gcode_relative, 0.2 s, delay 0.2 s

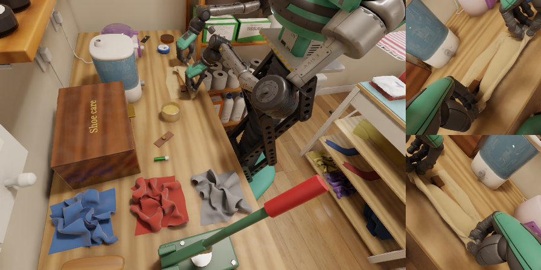R 308 -317 45, -10 -3 -99, 94 32 -11, 0, tips 16 46 121, 21 57 126, 4 54 124, -12 50 122, -28 52 109. L 301 -113 47, -16 6 -99, -93 32 17, 0, tips 15 -46 121, 20 -57 126, 4 -54 124, -12 -51 122, -28 -53 109. Base. Camera 492 596 614, -21 -59 -78, -97 22 10

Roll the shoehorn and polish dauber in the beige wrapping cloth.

T1 G91 G1 X-3.7 Y-0.8 Z-5.9
T1 M100 (thumb) -0.1 1.0 -0.6
T1 M100 (index) 0.0 -0.9 -0.6
T2 G91 G1 X-4.4 Y0.1 Z-6.1
